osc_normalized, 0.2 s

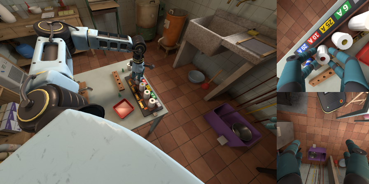R 388 -321 255, 0 0 -100, 38 93 0, 112, tips 19 -66 131, 19 66 131, -19 66 131, -19 -66 131. L 449 278 84, 0 0 -100, -96 -30 0, 27, tips 20 21 130, 19 -22 131, -19 -19 130, -19 21 131. Base. Head 35 57. Camera 111 40 548, 44 31 -84, 57 -82 0

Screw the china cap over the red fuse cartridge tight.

[0.000, 0.000, 0.000, 0.000, 0.000, 0.000, -1.00, 0.000, 0.000, 0.000, 0.000, 0.000, 0.000, 0.000, 0.000, 0.000, 0.000, 0.000, 0.000, 0.001, 0.001, -0.003, 0.000, 0.002, 0.594, 0.52, 0.000, 0.000, 0.000, 0.000, 0.000, 0.000, 0.000, 0.000, 0.000, 0.000, 0.000, 0.000, 0.000, 0.000, 0.000, 0.000, 0.000]
